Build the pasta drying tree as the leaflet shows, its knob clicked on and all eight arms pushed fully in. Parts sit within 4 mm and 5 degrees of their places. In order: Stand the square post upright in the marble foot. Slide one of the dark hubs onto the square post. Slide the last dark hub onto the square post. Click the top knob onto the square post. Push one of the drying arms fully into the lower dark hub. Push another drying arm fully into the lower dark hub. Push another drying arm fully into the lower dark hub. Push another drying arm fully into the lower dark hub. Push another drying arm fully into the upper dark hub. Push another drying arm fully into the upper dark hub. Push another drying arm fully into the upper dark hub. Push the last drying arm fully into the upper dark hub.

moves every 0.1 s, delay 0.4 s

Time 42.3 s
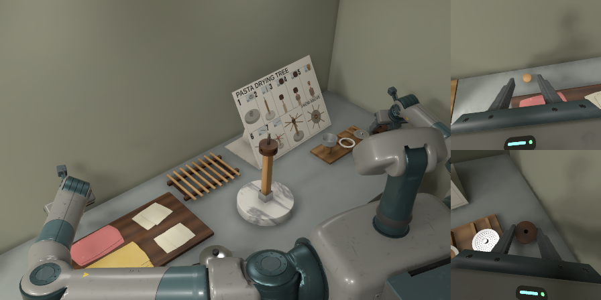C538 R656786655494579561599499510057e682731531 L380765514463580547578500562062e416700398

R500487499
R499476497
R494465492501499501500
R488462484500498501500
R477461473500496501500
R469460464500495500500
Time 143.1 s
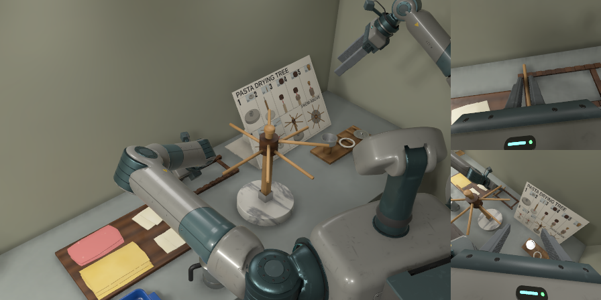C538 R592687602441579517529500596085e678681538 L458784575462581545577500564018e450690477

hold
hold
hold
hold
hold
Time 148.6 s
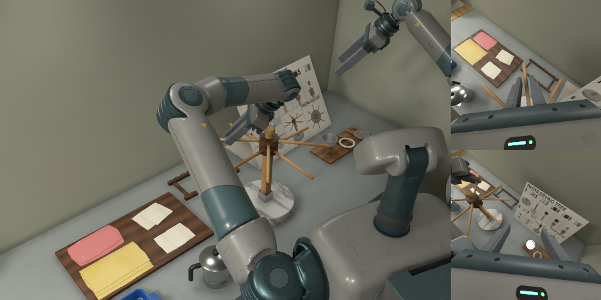C538 R592687602441579517529501596085e678681538 L503721551443580519509483598021e478650484

L507470493500501500540e510478492
L507468488500503501540e510470487
L504469476500506501520e500467479
L500472464499509501500
L496476451499511500500
L493481444498512500500
L492485439498512501500
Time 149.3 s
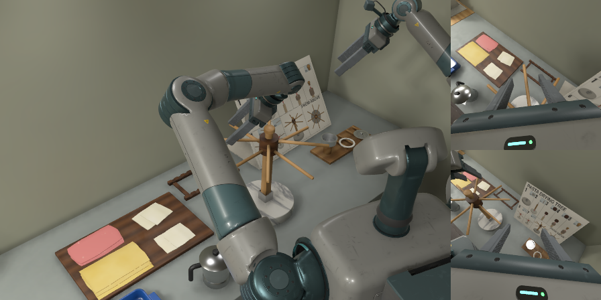C538 R592687603441579517529501596085e678681538 L505713550443580520510483598070e480644481

L493488438498511501500
L494491439498510501500e474488464
L495493443499509501500e478489466
L496495453499507500500
L498496465499504500500
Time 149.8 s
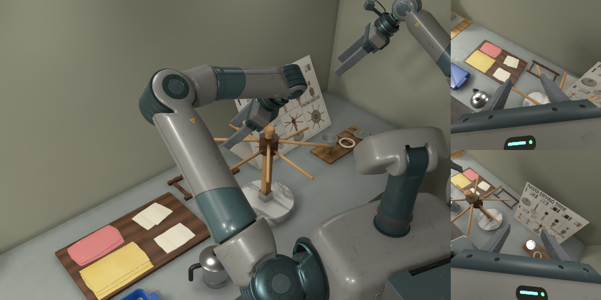C538 R592687602441579517529500596085e678681538 L504703528446579529528484595080e468632464

L499498480499502500500
hold
L499500497499500500500
L499499498
hold
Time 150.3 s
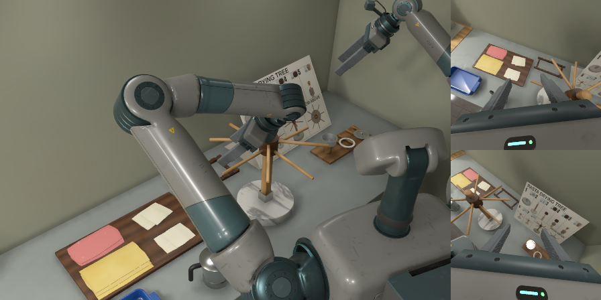C538 R592687602441579517529500596085e678681538 L503700509449579535538485591080e461628453

hold
hold
hold
hold
hold
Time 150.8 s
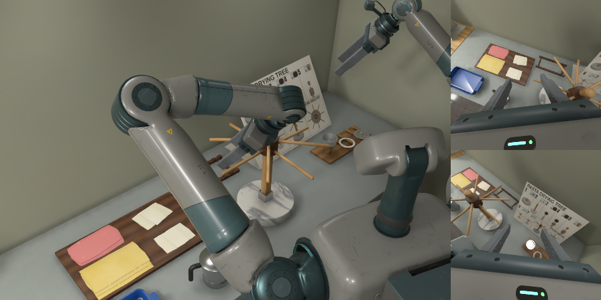C538 R592687603441579517529501596085e678681538 L502700507449579534539486591080e460628452

hold
hold
hold
hold
hold
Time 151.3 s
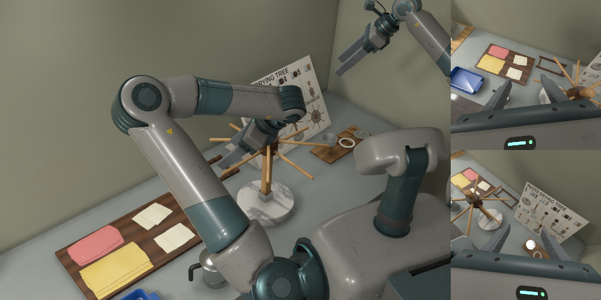C538 R592687603441579517529500596085e678681538 L502700507449579534539486591080e460628452

hold
hold
hold
hold
hold
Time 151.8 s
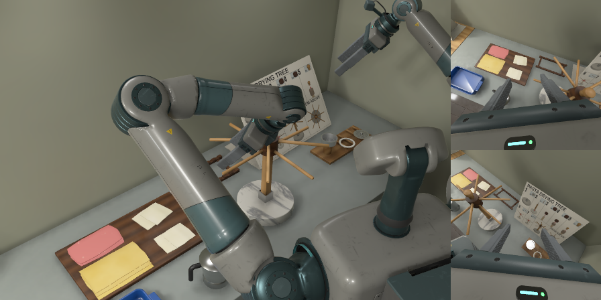C538 R592687602441579517529500596085e678681538 L502700507449579534539486591080e460628452

done
